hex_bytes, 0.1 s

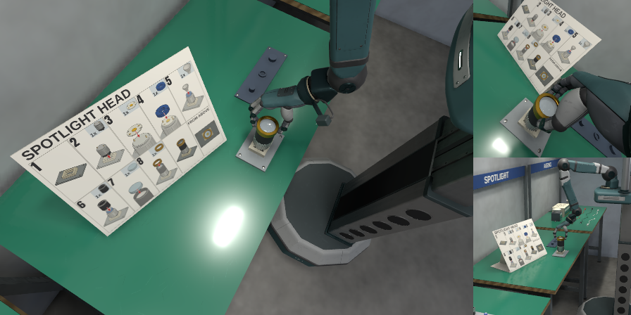R 132 625 367, -8 98 -18, -93 -1 36, 53, tips 14 11 124, 24 79 125, 6 79 125. Camera 757, 7 92 40, 100 -8 0

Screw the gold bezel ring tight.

7F280680474E982979990800800800800800800800800800
